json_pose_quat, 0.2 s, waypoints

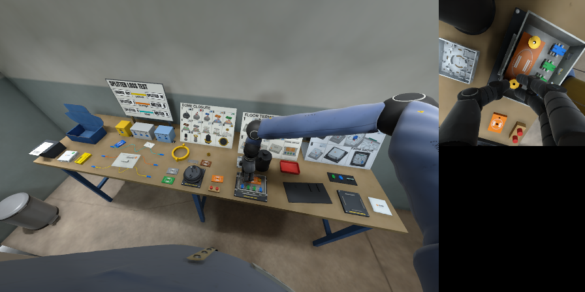R 628 24 63, -1 0 -100, -89 -46 1, 9, tips 0 -15 176, 15 18 179, -15 16 177. Base. Camera 134 21 850, 64 22 -74, 32 -95 0
{"arm": {"position": [0.628, 0.024, 0.063], "rotation": [0.001, 0.855, -0.519, -0.006], "gripper": 0.009, "thumb": [0.000, -0.015, 0.176], "index": [0.015, 0.018, 0.179], "middle": [-0.015, 0.016, 0.177]}, "base": [0.000, 0.000, 0.000]}

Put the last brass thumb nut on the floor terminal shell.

{"arm": {"position": [0.628, 0.022, 0.062], "rotation": [0.000, 0.719, -0.695, -0.006], "gripper": 0.000, "thumb": [0.000, -0.012, 0.175], "index": [0.015, 0.015, 0.177], "middle": [-0.015, 0.014, 0.177]}}
